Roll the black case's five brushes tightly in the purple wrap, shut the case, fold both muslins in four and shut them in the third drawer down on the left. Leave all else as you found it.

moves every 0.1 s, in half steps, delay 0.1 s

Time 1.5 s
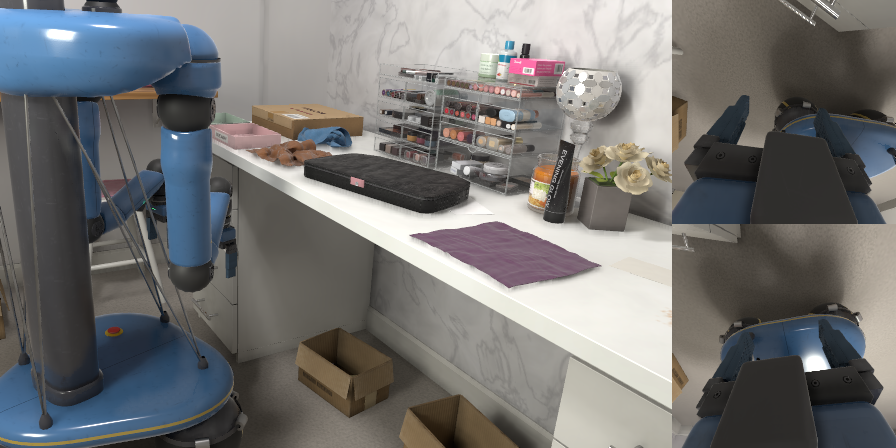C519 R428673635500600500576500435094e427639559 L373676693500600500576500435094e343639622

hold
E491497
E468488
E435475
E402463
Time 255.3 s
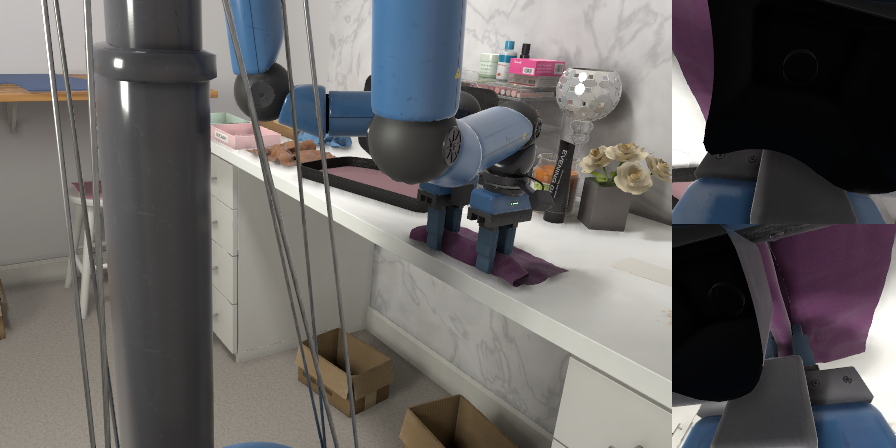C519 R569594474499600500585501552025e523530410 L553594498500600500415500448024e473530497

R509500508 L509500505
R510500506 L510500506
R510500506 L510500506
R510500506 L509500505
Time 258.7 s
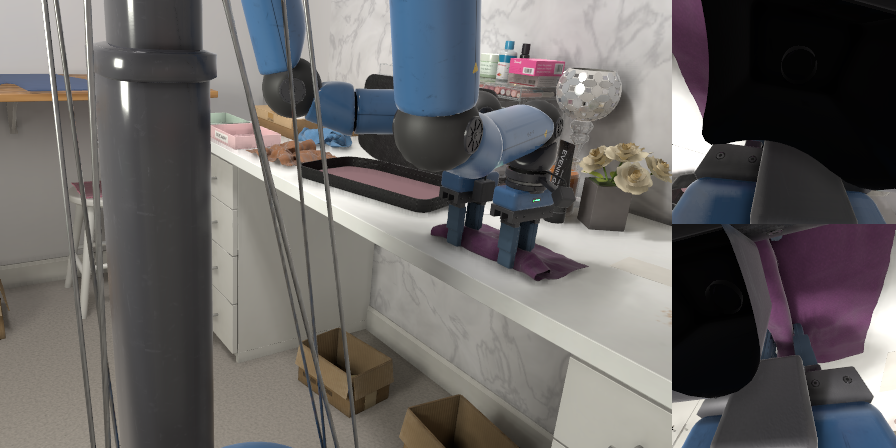C519 R580594481500600500586500552027e530529419 L563594505500600499414500449030e484528498

R500500500500500500506 L500500500502500501504
L500500500
hold
hold
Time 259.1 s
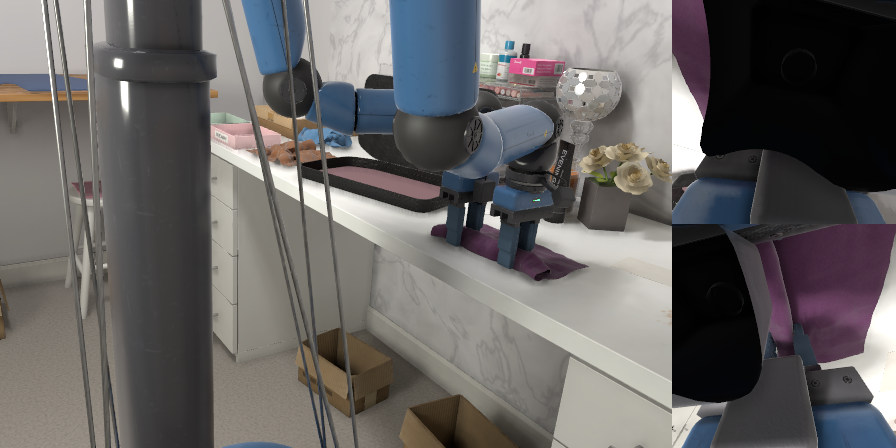C519 R580594481500600500586500552027e530529419 L564594505500600500414500449034e484528498

hold
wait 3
R500498500500500500504 L500500500500500500504
hold
R500500500
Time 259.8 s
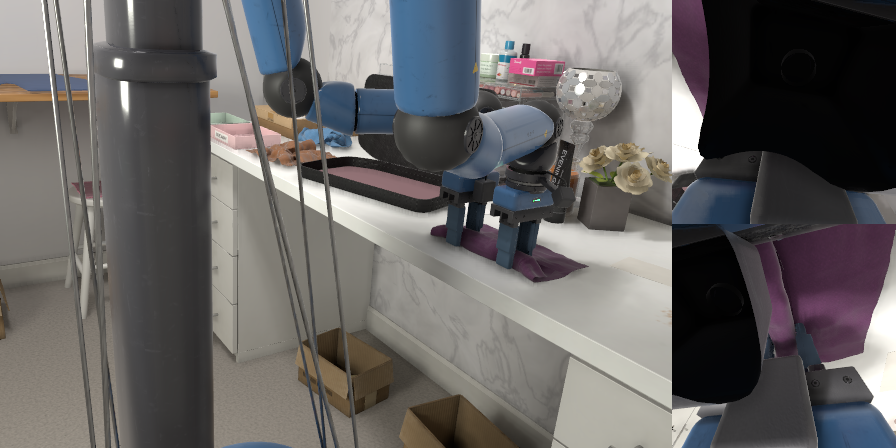C519 R580594481500600500586500552033e530529419 L564594505500600500414500449034e484528498

hold
hold
hold
hold
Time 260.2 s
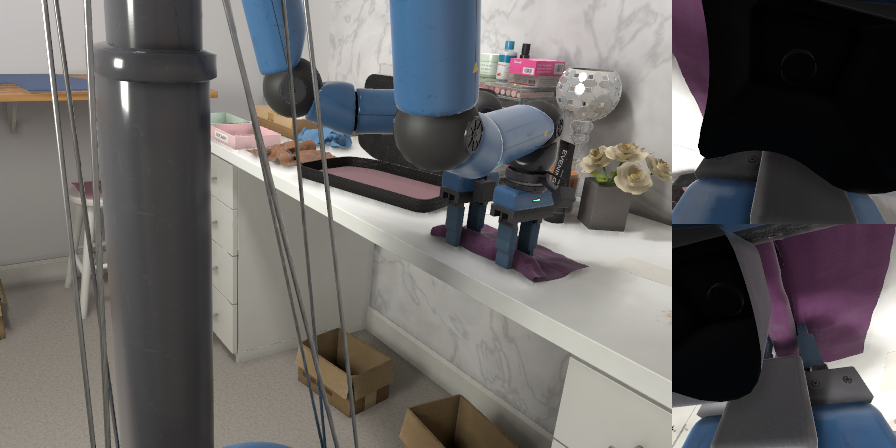C519 R580594481500600500586500552037e531529419 L564594505500600500414500449038e484528498

hold
R500500500500500500504 L500498500500500500504
hold
hold
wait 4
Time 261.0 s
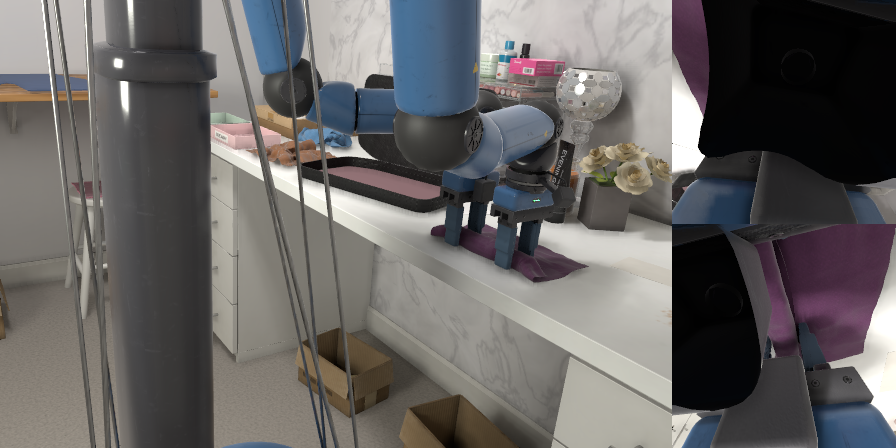C519 R580594481500600500586500552041e531529419 L564594505500600500414500449042e484528498

hold
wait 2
R498486499500498500503 L498488499
R498474499 L498476499
R498472499 L500472500498498499500
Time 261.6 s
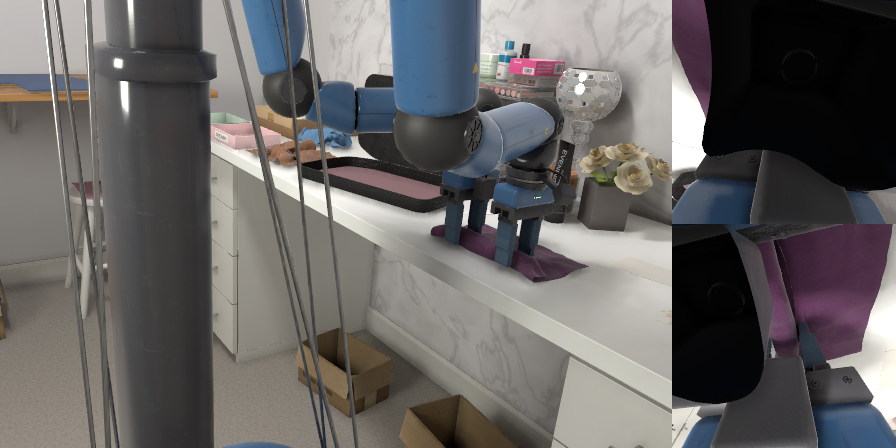C519 R580592481500600500585500552041e530529419 L563592505500600500414500449042e484528498

R498472499 L500474500
R500472500 L500474500
R503474499500500500481 L502474501501500498484
R510484503 L510484506
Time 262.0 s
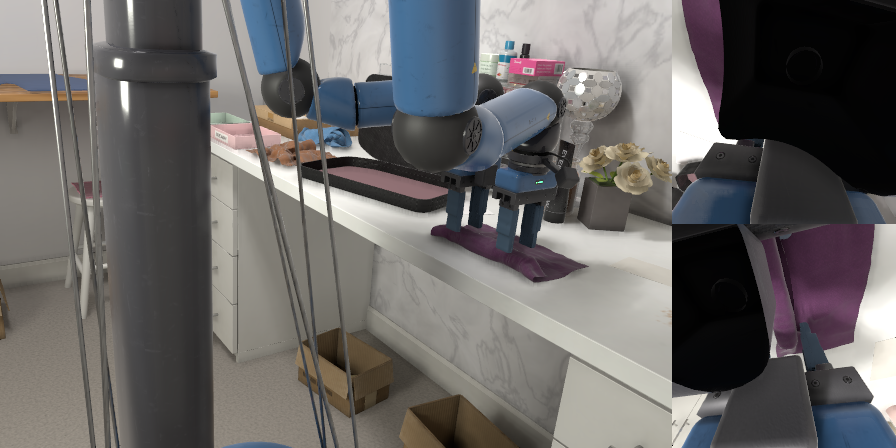C519 R580586481500600500585500552044e530529418 L564586505500600499415500448042e484528498

R519494511 L519494511
R524500514 L524500514
R524500514 L524500514
R521498515 L524500514
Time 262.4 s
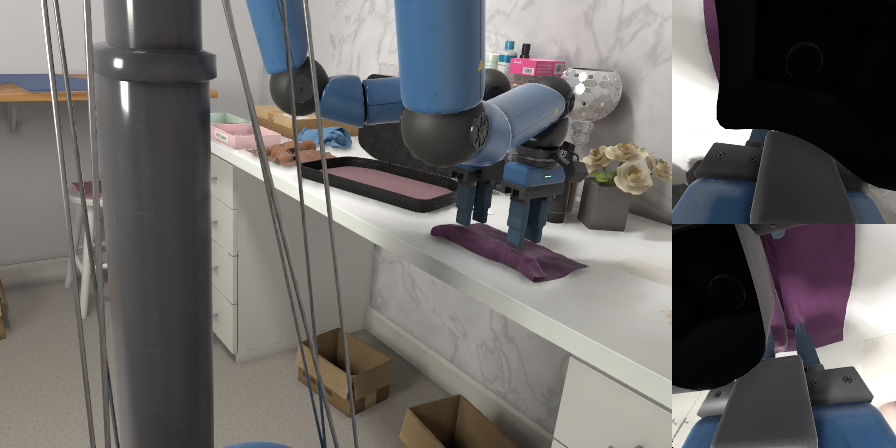C519 R584585483500600500585500552026e533528421 L568585507501600499415500448026e487528499

R522500513 L522498513
R522500513 L522498513
R522498513 L522500513
R524498514 L524500514
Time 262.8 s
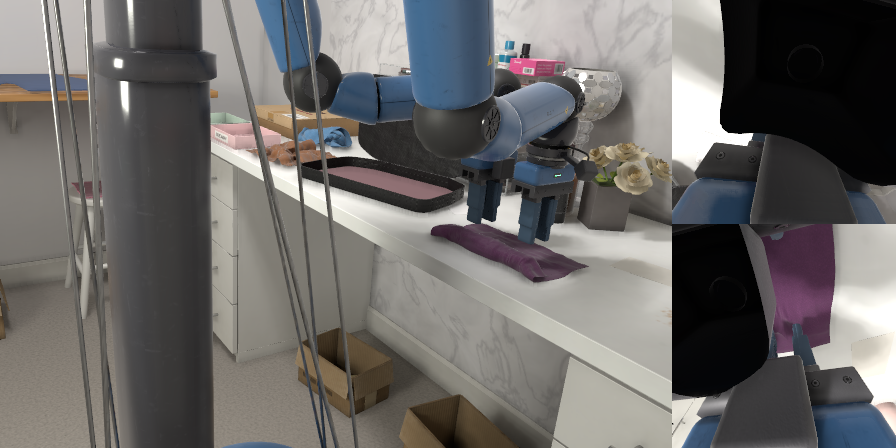C519 R589585486500600500585500552025e537526425 L573585511501600499415500448026e492526500

R522500513 L524500514500500500497
R522504513 L522504513499500502500
R521510512 L522508513
R520512514499500502500 L521512515499500502500
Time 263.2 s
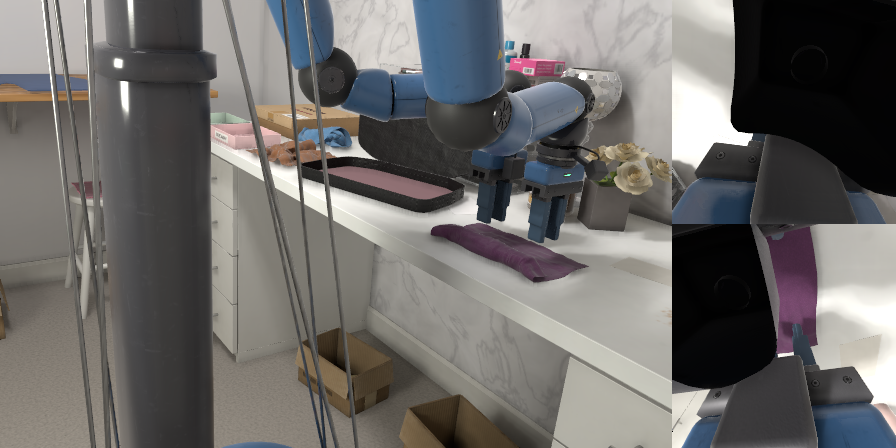C519 R594585489500600500585500552025e541524429 L578586514500600499415499448024e498524502

R518512513 L521512515
R521510512499500502500 L521510512499500502500
R521512512 L521510512
R521512512499500502500 L522512513499500502500
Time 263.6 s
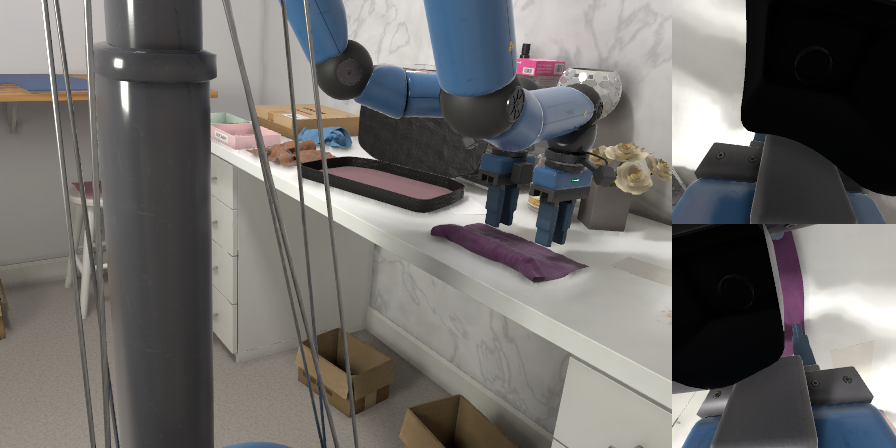C519 R599588492498600499585502552025e546521433 L583588517498600498415498448023e505521504

R519510511 L521512512
R512504507
L503500502
hold
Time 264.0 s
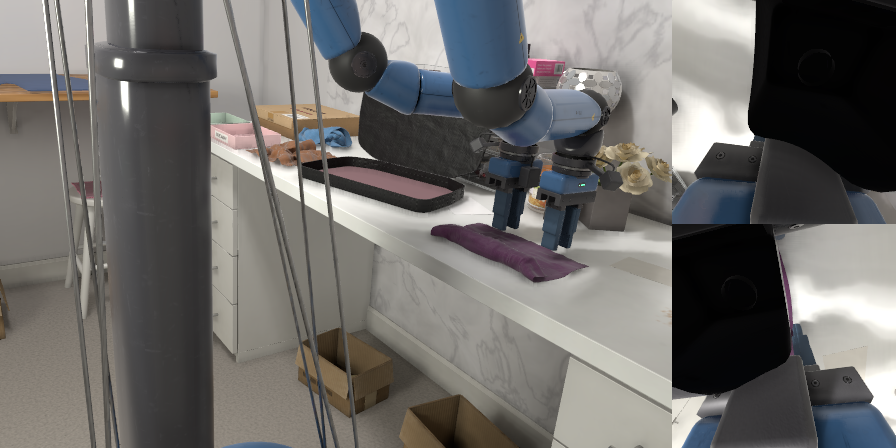C519 R602590494497600498585503552025e550518437 L586590519498600498415497448023e510517505

hold
hold
hold
R502504501 L500504500
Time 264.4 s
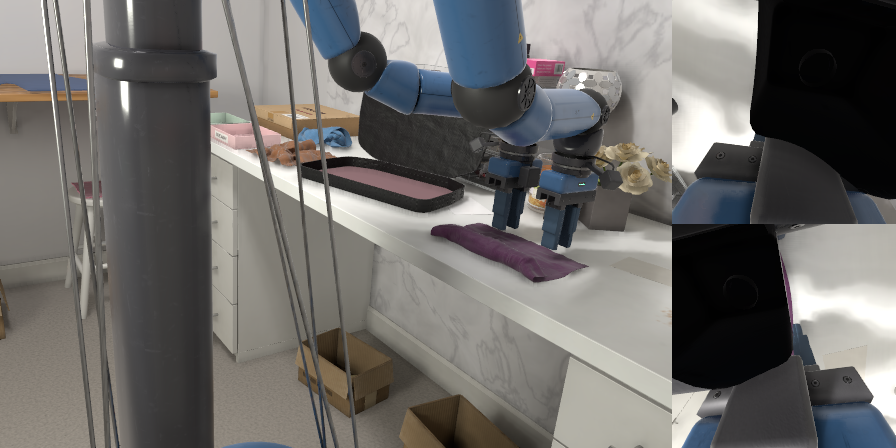C519 R602590494498600499585503552025e550519437 L586590519498600498415497448023e510517505

R502508501499500502500 L502506501
R502508501 L502506501502500501500
R503508502 L502506501
R502508501 L502508501
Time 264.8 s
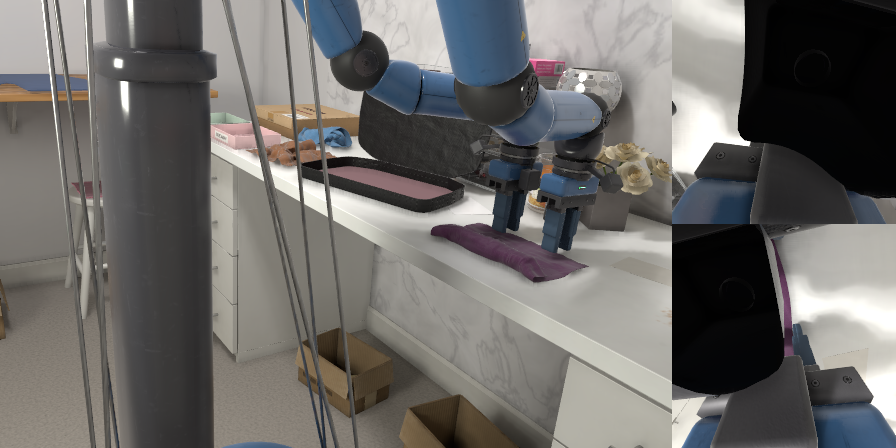C519 R602592495497600498585504552025e551518438 L587592519497600498415497448023e511517505

R502508501 L502508501
R502508501 L500508500
R500508500 L500508500499500502500
hold
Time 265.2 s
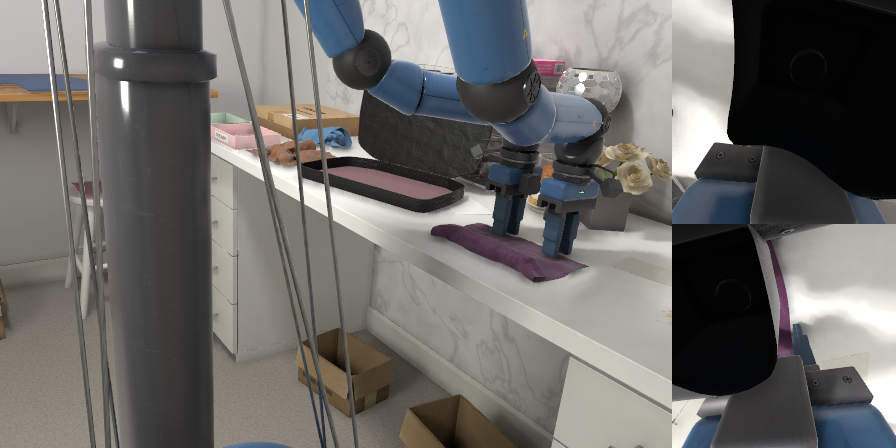C519 R603594495497600498585504552025e551517439 L587594519497600498415497448023e512516506

hold
hold
R500500500
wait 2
R500500500 L500502500
R500502500 L498504499
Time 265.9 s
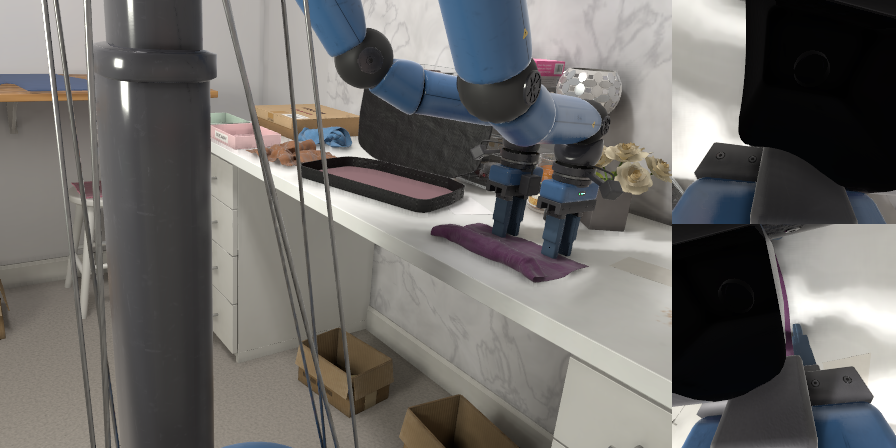C519 R603594495497600498585504552025e552517439 L587594519497600498415496448023e513516506

L498504499
hold
R500502500 L498506499
hold
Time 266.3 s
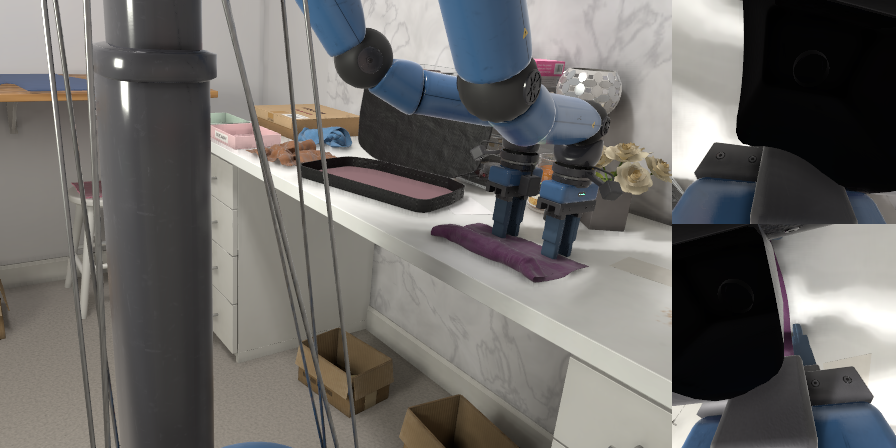C519 R603594495497600498585504552025e552517439 L587594519497600498415496448023e513516506

hold
R500502500500500500495 L498504499500500500496
R498502499
R497502498 L497504498499500502495
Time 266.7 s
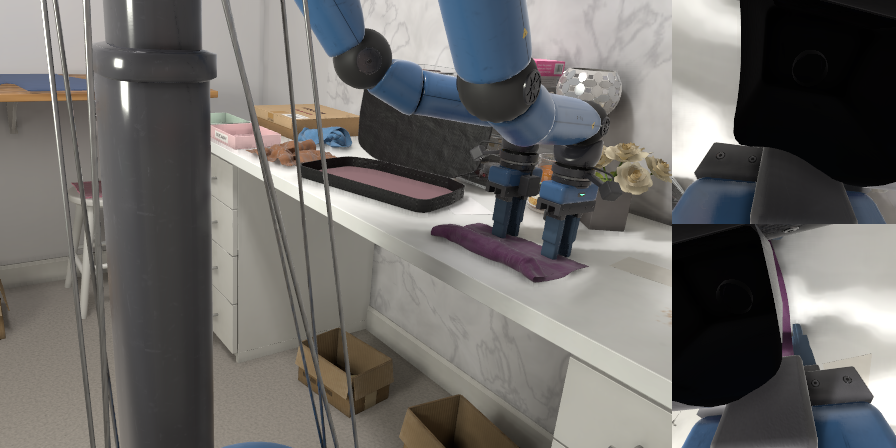C519 R603595495497600498585503552026e552517439 L587594519498600499415497448023e512516506

R495502497 L495506497
R495502497499500502495 L493506496
R495502497499500502495 L491504495499500502495
R497502498500500500495 L493506496
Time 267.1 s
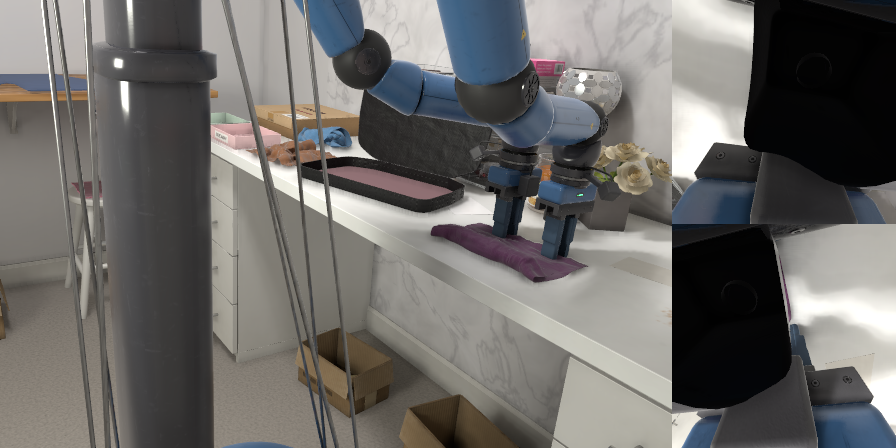C519 R602595494497600498585504552016e551517439 L586594519497600498415496448014e512516506

R497502498500500500495 L495506497500500500496
R497502498 L493506496
R497504498500500500497 L494506499500500500497
R497504498 L494504499
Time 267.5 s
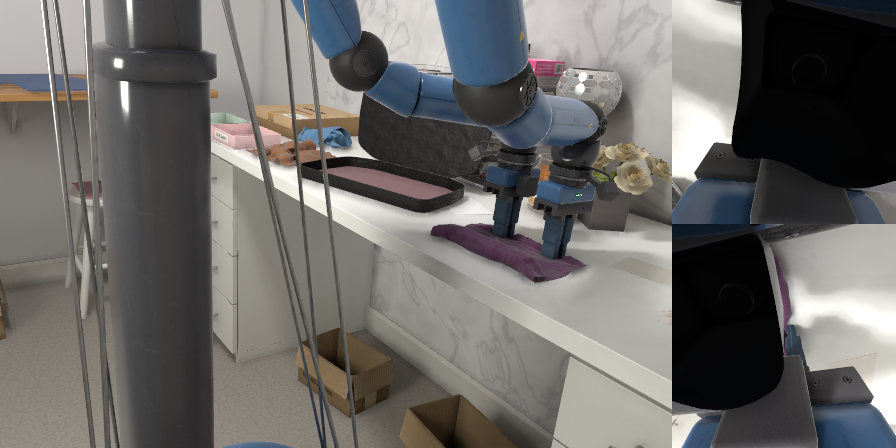C519 R601595494497600498585504552006e550518438 L585594518497600498415497448004e511517505

R497504498500500500497 L494506499502500501497
R496504495
R498504496 L497506498499500502500
hold
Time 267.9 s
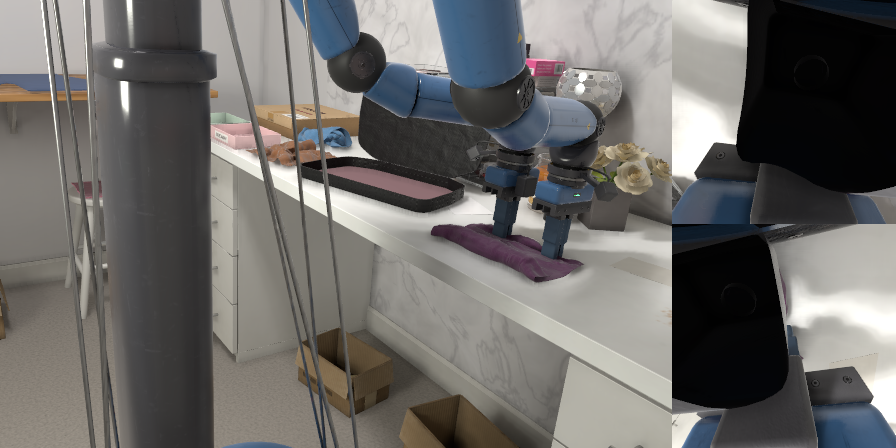C519 R600595493497600498585503552002e549519437 L585594518497600499415497448002e510517505

hold
L496506500500500500505
hold
hold
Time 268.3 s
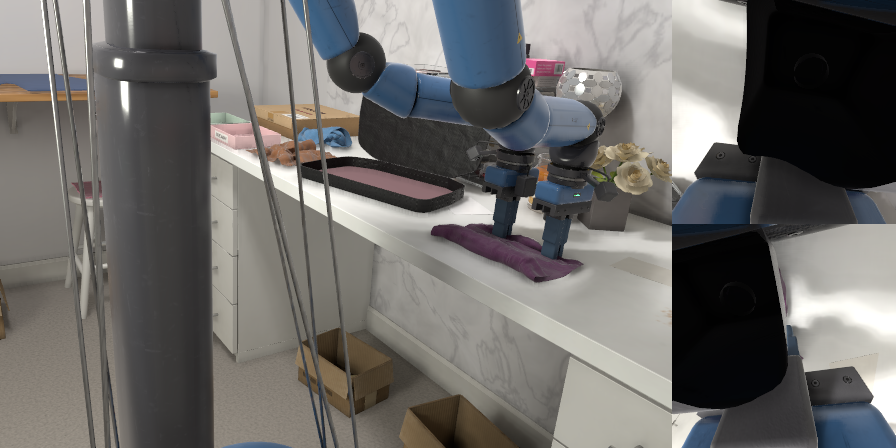C519 R600595493497600498585503552002e549519437 L585594518498600498415497448002e510518505

hold
hold
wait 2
R498496499 L497498498
R498490496500502500500 L495490497
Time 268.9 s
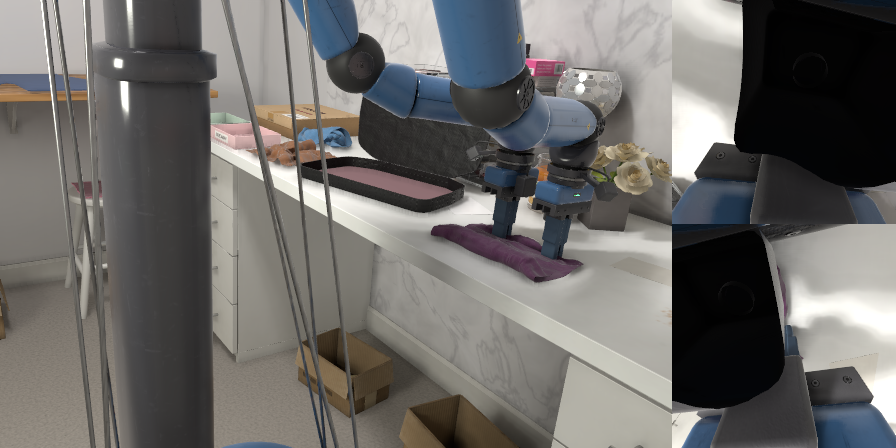C519 R600595493497600498585503552002e549519437 L585594518497600498415497448002e510518505

R498484496501502498500 L495484497
R495482497501500498500 L497482498501498498500
R497480498501500498500 L495482497
R498480499501500498500 L495482497501500498500
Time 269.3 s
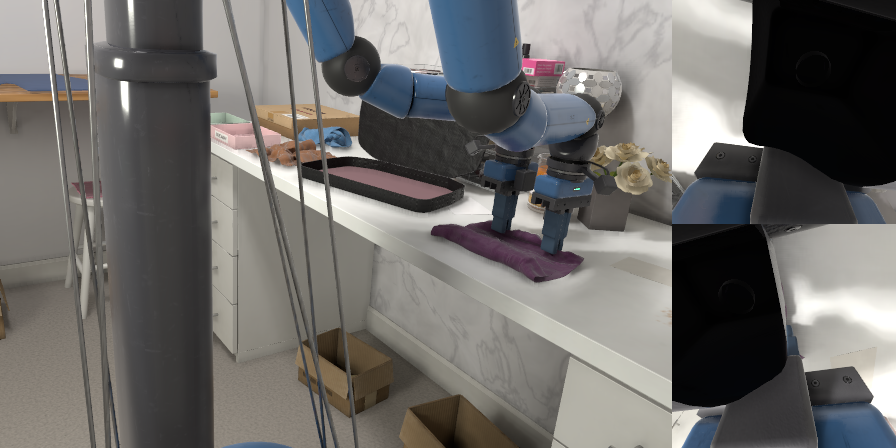C519 R599591493498600499586502552002e548520435 L584591517498600499415497447002e508519504

R497482498501500498500 L497482498
R495484497501500498500 L497484498501500498500
R494484494 L495484497
R493482496 L491482495
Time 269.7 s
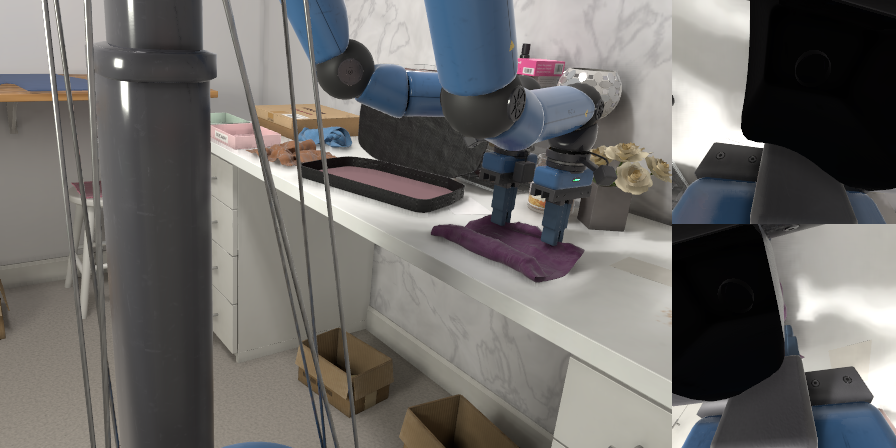C519 R599587492499600500586501552002e546521434 L583587517499600499415499447002e505520504

R491484495 L490482494
R490484494 L490484494
R491484495 L491484495
R491484495 L490482494
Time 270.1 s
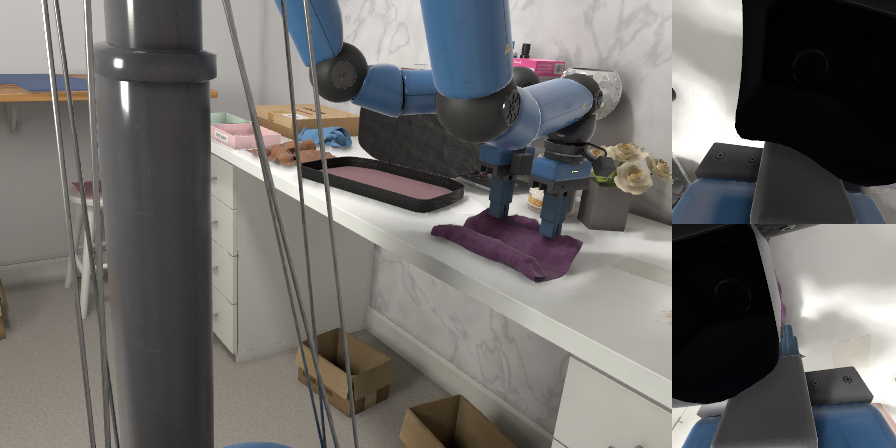C519 R597584491499600500586501552002e544522432 L581583515499600499415499447002e503522503

R491484495 L490482494
R490484494 L490484494
R488486493 L490486494
R486488492 L486488492
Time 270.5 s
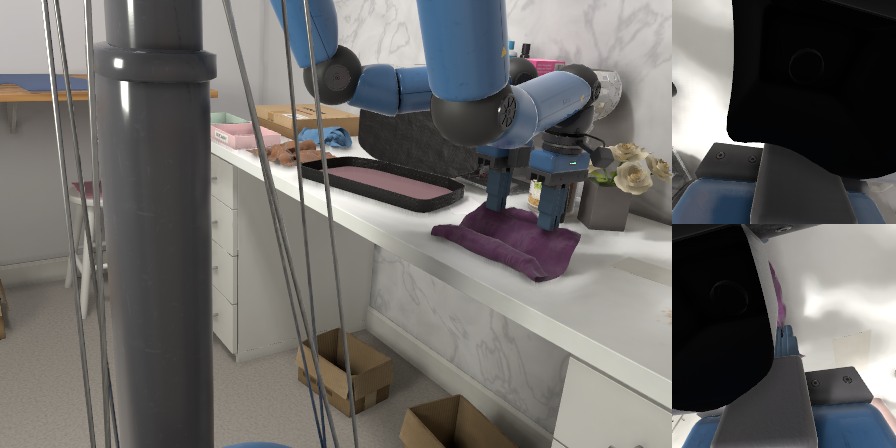C519 R595580490499600500586501552002e542523431 L579580514499600499415499447002e500523502

R488488493 L486490492
R487490490 L486490492
R487490490 L486490492
R488490493 L486490492
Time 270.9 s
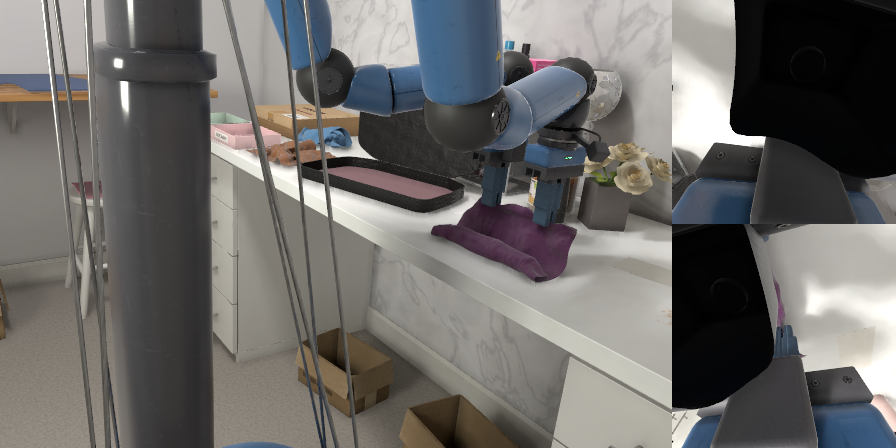C519 R592578488499600500586501552002e540525428 L576577512499600499415499447002e497524501

R486490492 L486488492
R485490491 L486490492
R486492492 L486494492
R486496492 L485496491
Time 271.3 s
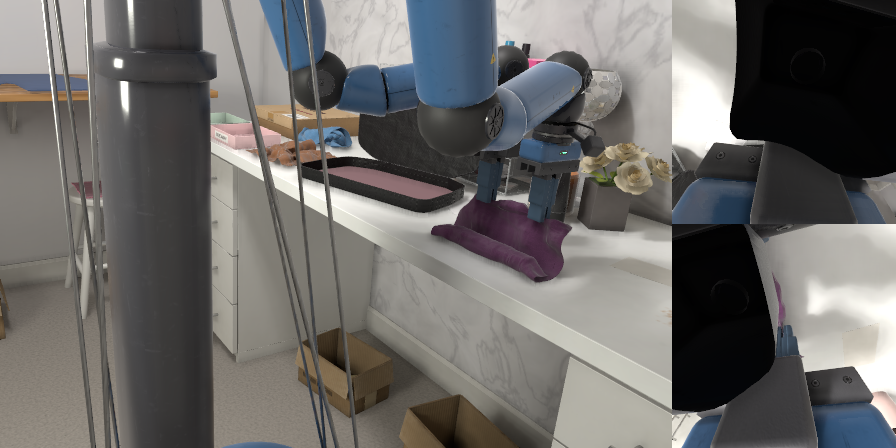C519 R589575486499600500586501552002e538526426 L573575510499600499415499447002e495525501

R486498489 L485496491
R486498489 L485498491
R486498492 L485498491
R486498492 L485498491
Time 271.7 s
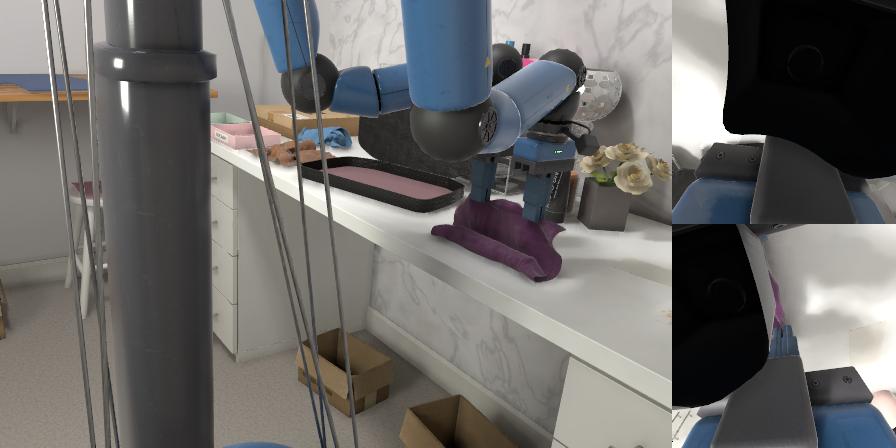C519 R586575484499600500586501552002e536527424 L569575508499600499415499447002e491526500

R486498492 L485496491
R485498491 L485498491
R483500490 L483502490
R483504490 L481504489
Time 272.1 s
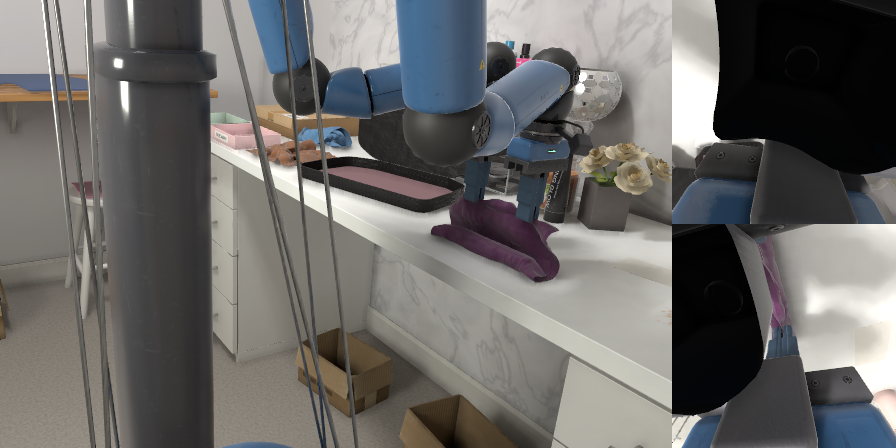C519 R583575482499600500586501552002e533528422 L566574506499600499415499447002e488527499

R483506490 L481506489
R483506490 L483506490
R484506488 L483506490
R484506488 L481506489
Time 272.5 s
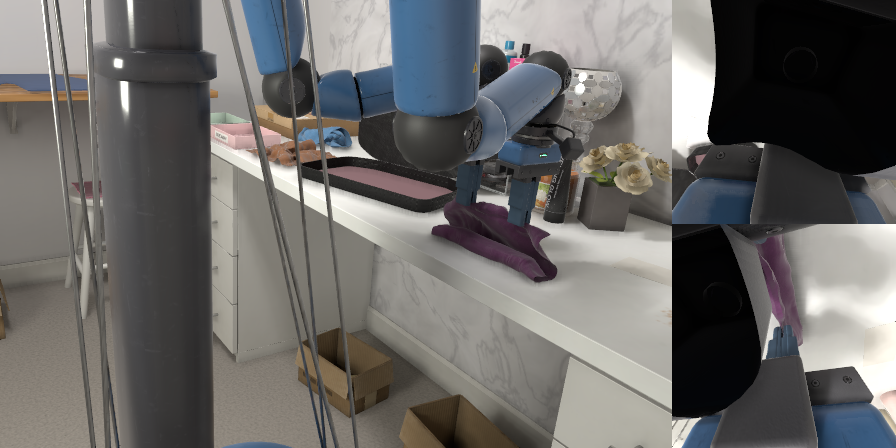C519 R579576480499600500586501552002e530529419 L562575504499600499415499447002e484528498

R485510491 L483510490
R486512492 L486512492
R488512493 L488514493
R488512493 L488514493
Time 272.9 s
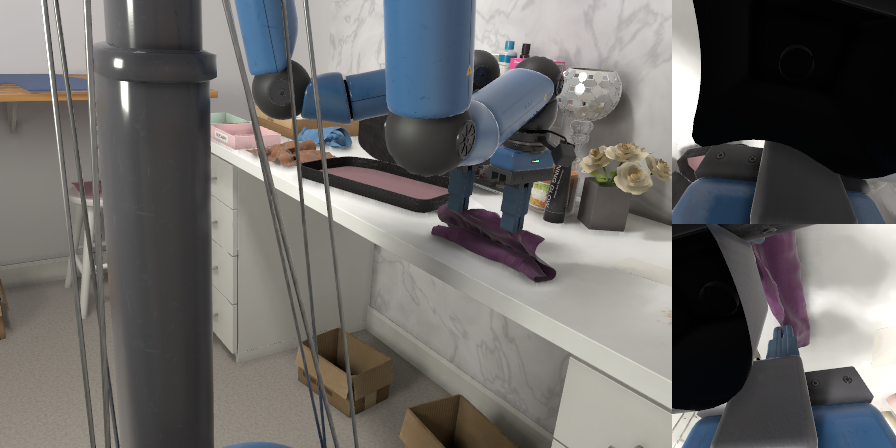C519 R575578478499600500586501552002e528529416 L559578502499600499415499447002e480529498

R486512492 L485512494
R488512493 L485512494
R490514494 L490514494
R494516494 L491516495
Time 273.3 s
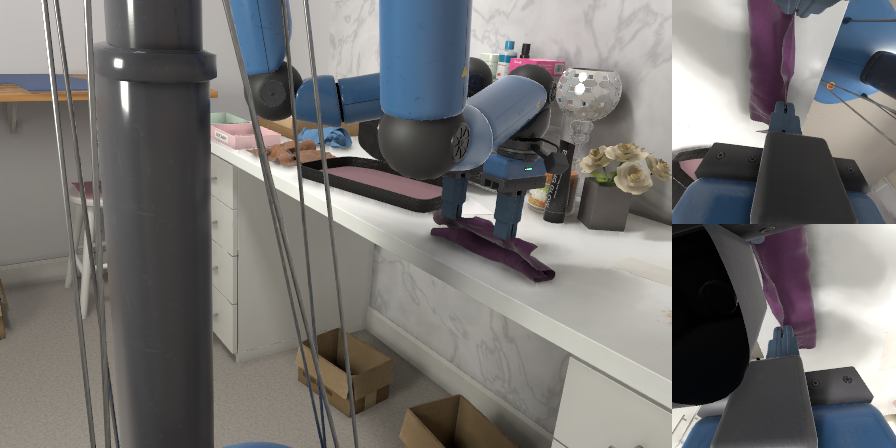C519 R573581476499600500586501552002e526530413 L556581500499600499415499447002e477530497

R496516495 L493516496
R495514497 L493516496
R495514497 L495516497
R495514497 L495514497
